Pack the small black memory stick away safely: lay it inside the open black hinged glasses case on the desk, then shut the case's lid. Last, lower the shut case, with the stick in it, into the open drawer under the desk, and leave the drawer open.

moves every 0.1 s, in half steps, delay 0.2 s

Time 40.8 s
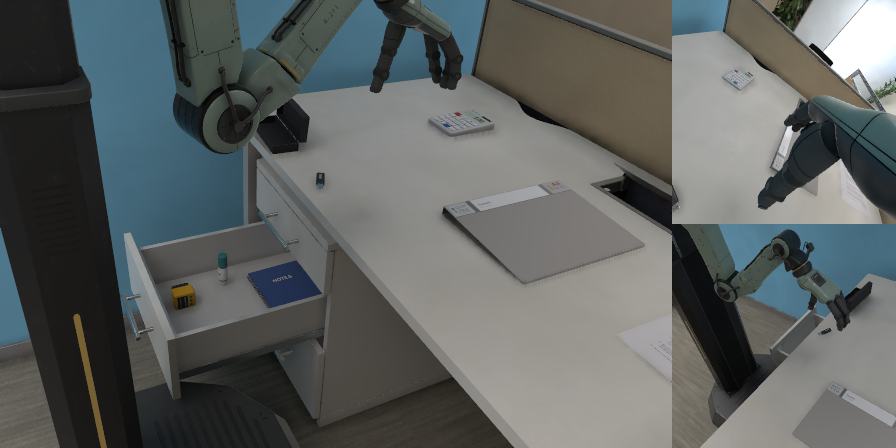C534 R539600525500600500589500546116t519487648i527625649m505626650r484626645e462594463

hold
Rm500498500
Ri497500500m500477498r500488501
Ri495500500m501448482r500451492
Ri493500499m502435455r502430465
Rm502453449r503440438
Rm502479464r504471444
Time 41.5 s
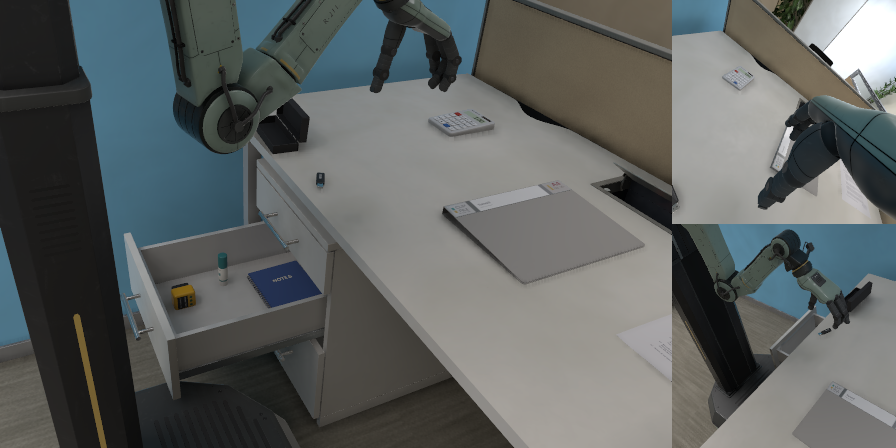C534 R539600525500600500589500546093t519487648i522623649m506573631r483577636e462594463

Rm501495486r501494469
Rm500498492
Ri500501500m500500494r500500498
R491508503500494500500t500503501i500497500
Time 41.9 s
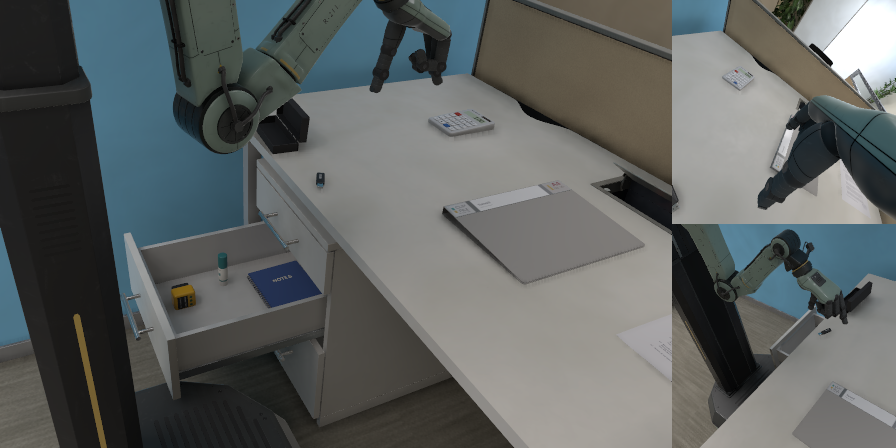C534 R539600525500600500589500546081t520487647i520621650m508552595r487548581e462594463

R481522507500484500500t500507501i500494500
R468536509500474500500t500510501i500491500
R460546512500466498500t500511500i500490500
R455552515502464500500t500510500i500490500
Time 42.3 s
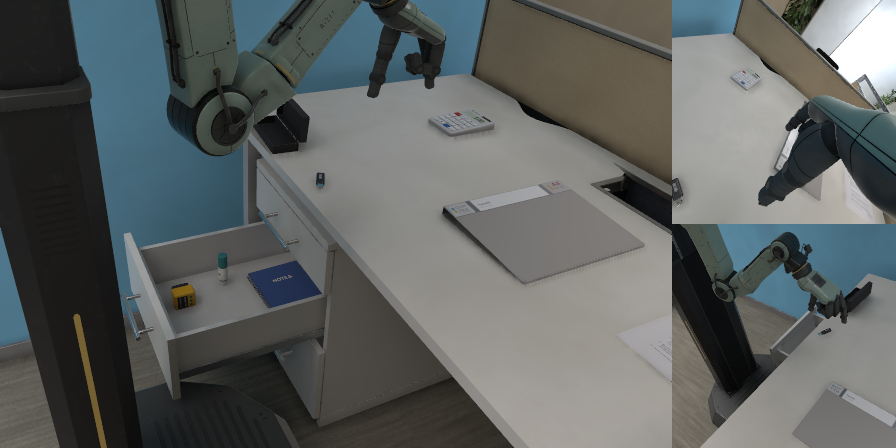C534 R535604527500600500583500556071t520494649i520614650m508553590r487548580e458594460

R455554515502462500500t500510500i500489498
R455554515502462500500t500510500i500489492
R455554515502462500500t500510496i500495496
R455552515502462500500t500510490i500496493
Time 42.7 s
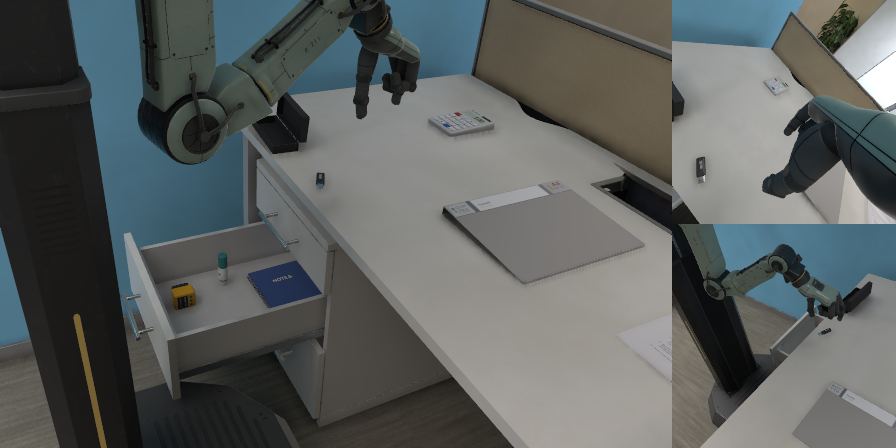C534 R525616530501600500564500577051t520507649i520599647m508553590r487548580e450594453

R453554514502462500500t500510499i500492498m500500498r500500498
R455554515502462500500t499497504i499499498m501500500r500500499
R455554515502462500500t500496503i500501498m500500501
R455554515502462500500t500500492m500500501r500500501
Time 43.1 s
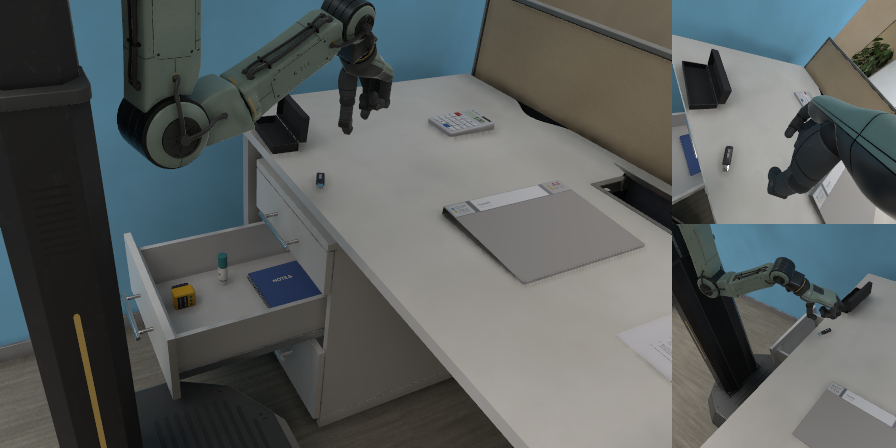C534 R515628534501600501538499592037t520517646i520592642m508553589r487548579e445594449

R453558514502462500500t501515493i502491499m500500498r500500499
R457564513502466500500t500501496i500501500m500500499r500500501
R464570510502470500500t499498498m500500501
R476564508500478500500m500500501
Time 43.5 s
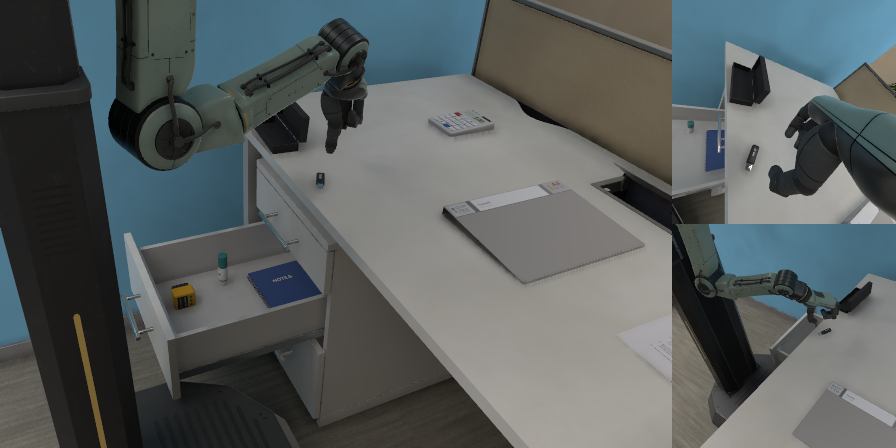C534 R505641537501600501511498599030t520523641i521590641m508553588r487548579e444594447

R487550504500490502500t500498498
R496530501502496502500
hold
hold
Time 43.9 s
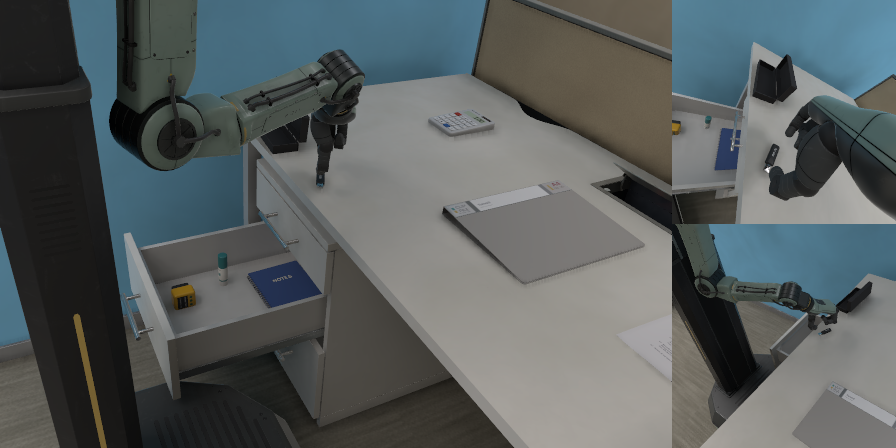C534 R501651538500600501501499600039t520517639i520596640m508553590r487548580e444594447

hold
hold
R504520503
R506540503498502500500
R504542503
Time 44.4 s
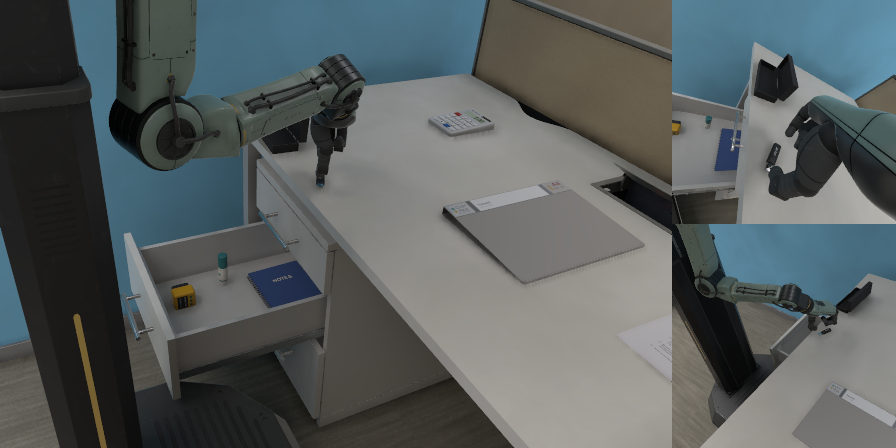C534 R501652538500600502500498600039t520517639i520596640m508553589r487548580e444594448

R502532500
R500518500
hold
hold
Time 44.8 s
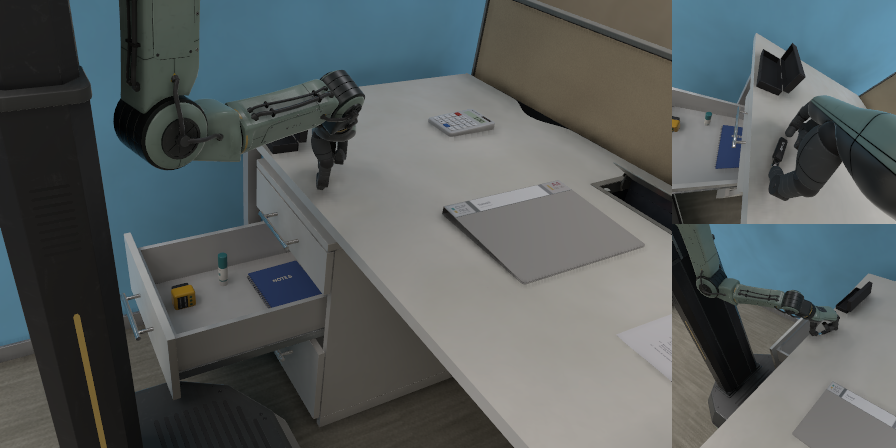C534 R502660538500600501501499600039t520517639i520596640m508553589r487548580e445594448

hold
R500504500
R500508500
hold
hold
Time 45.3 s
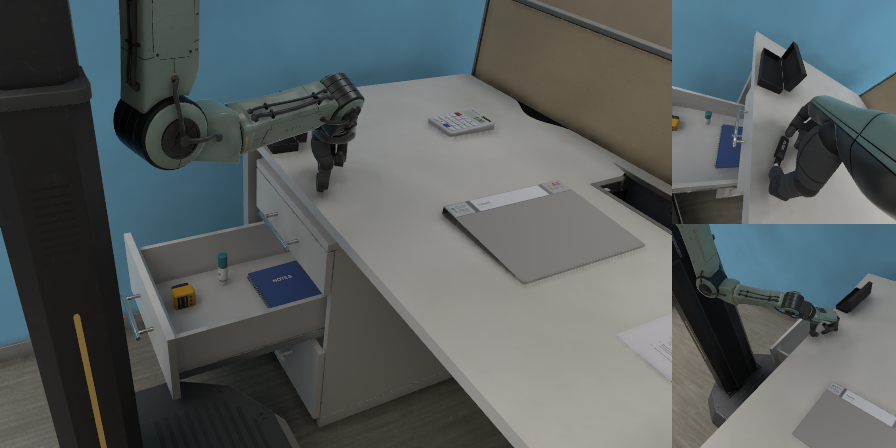C534 R502661538500600501501499600039t520517639i520596640m508553589r487548580e445594448

Rt500501500i500499500
Rt500504499i500495499m500500499r500500499
Rt500509499i501491499m500499496r500500496
Rt501512498i502488498
R500506500t501508499i501493499m500500496r500500496
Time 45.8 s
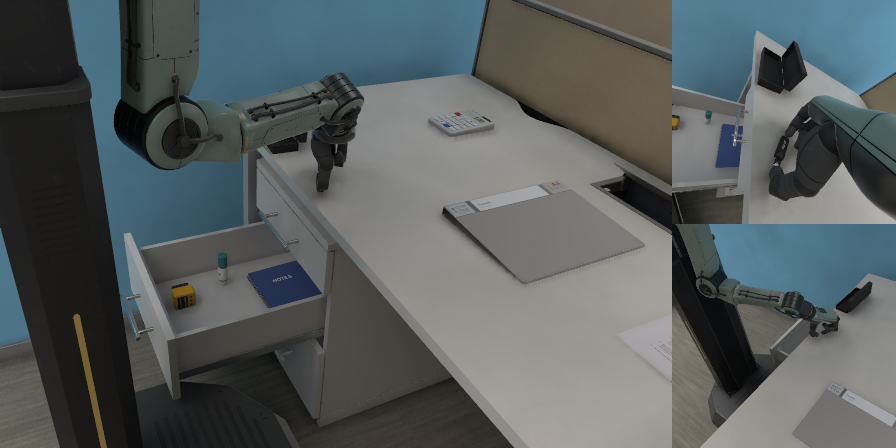C534 R502661538500600501501499600037t520518638i520595640m508553589r487548580e446594449

R500508500t501503500i500498500m500500496r500500497
Rt501501500i500500499m500500496r500500497
Rm500501497r500501498
Ri500499500m500501499
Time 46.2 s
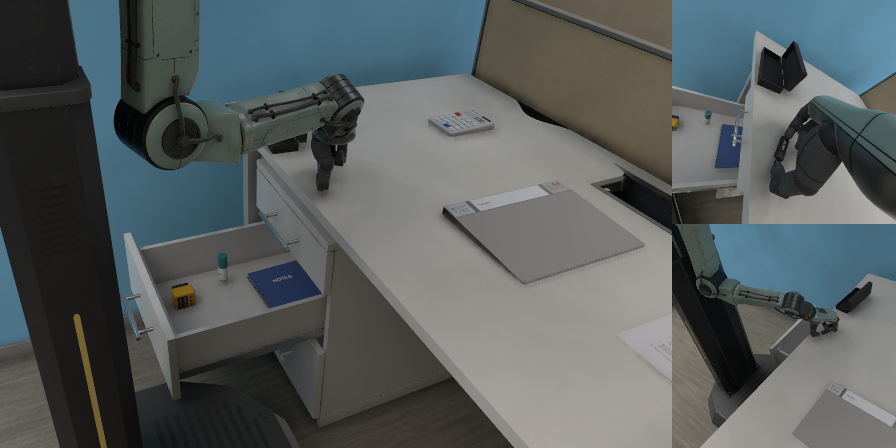C534 R502661539500600501501499600032t520520637i521591639m508552583r487548574e446594449

Rt500502501m500500501
R498504500t500502499i500497499
R498502498i500498499r500500501
hold
R500500500i500498499
R500496500
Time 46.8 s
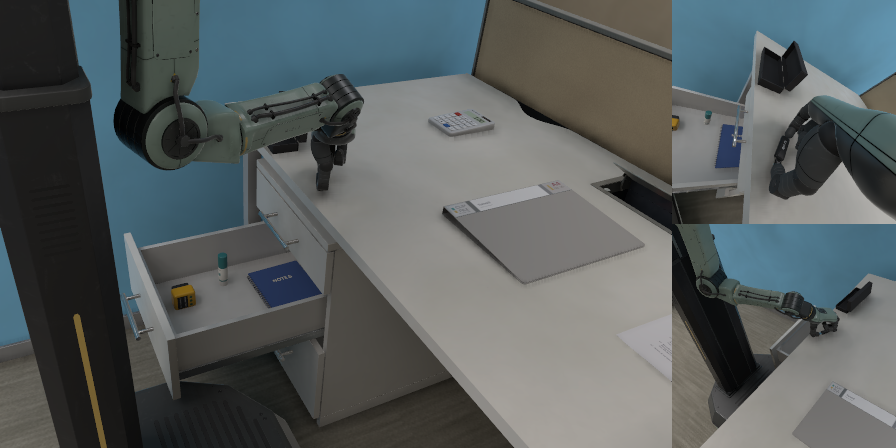C534 R502661538500600501501499600033t520520636i520592638m508552583r487549573e445594448

R500494500
R500482502t500502499
R497456506500498498500t501503499i501498499
R487434520501494496500i501497499m500501499r500500499
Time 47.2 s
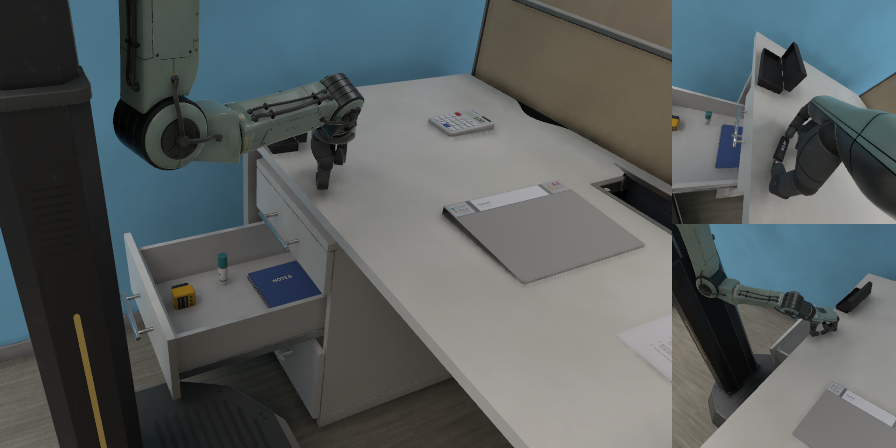C534 R502660538500600501501499600031t520521636i521591638m508552583r487549574e445594448

R469426539501492494500t501504499i501496498m500501498r500501498
R453436561501488492500t500505498i500495498
R442460578500482490500t500506498m500500498r500501498
R437478587502480488500t501507498i501495498m500500498r500501498
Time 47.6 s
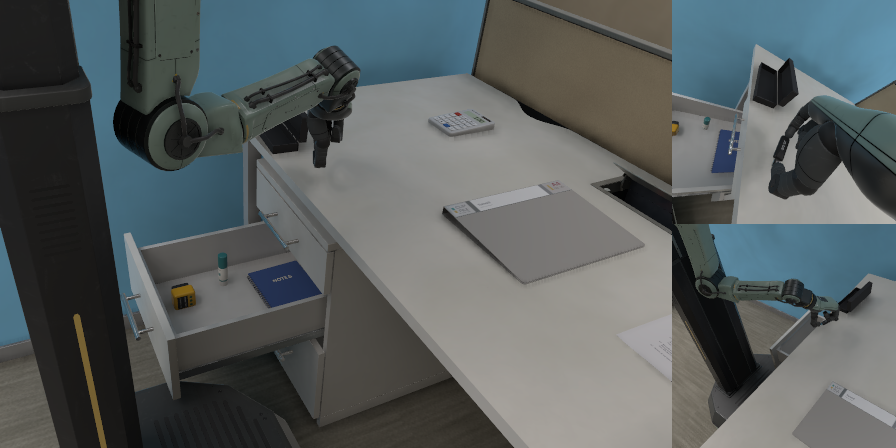C534 R497646545504600502496498600031t520521635i521590637m508553581r487550572e447594448

R435488587502480486500t501508498i501494498m500500497r500501498
R435490587504480487500t501509498i501493498r500501498
R435490588506480489500t501509497m500501498r500500498
R438492583506480489500
